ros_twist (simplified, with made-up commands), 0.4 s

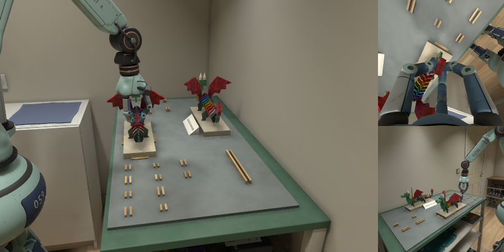R 359 179 153, 5 0 -100, -100 -7 -5, 8, tips 0 -16 147, 7 7 144, -7 7 144. Base. Camera 425 -735 514, 11 91 -39, 99 -11 1

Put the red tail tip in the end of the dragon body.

twist: {linear: {x: 0.003, y: -0.004, z: -0.022}, angular: {x: -0.02, y: -0.08, z: 0.00}}
gripper: {position: 0.000}
thumb: {thumb_x: 0.000, thumb_y: 0.000, thumb_z: 0.000}
index: {index_x: 0.000, index_y: 0.000, index_z: 0.000}
middle: {middle_x: 0.000, middle_y: 0.000, middle_z: 0.000}
cmd_vel: {linear: {x: 0.000, y: 0.000}, angular: {z: 0.000}}
